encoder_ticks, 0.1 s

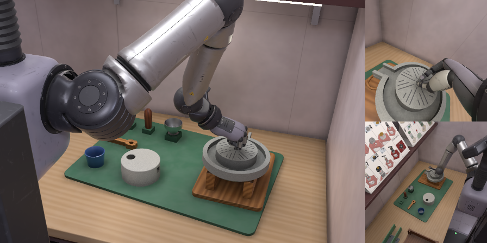R joints 133 33 1 122 57 61 14, 438 -350 147, 44 -11 -89, -14 -99 5, 1, tips 13 29 105, 13 49 106, 5 37 56, -8 35 50. Torso joints 845. Base. Camera -488 -459 764, 82 23 -52, 28 -96 2
3564,2418,2063,3439,2701,2742,2207,1,13,29,105,13,49,106,5,37,56,-8,35,50,845,0,0,2048

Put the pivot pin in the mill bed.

3544,2419,2066,3432,2690,2743,2220,0,14,36,103,14,42,104,5,37,56,-8,35,50,845,0,0,2048
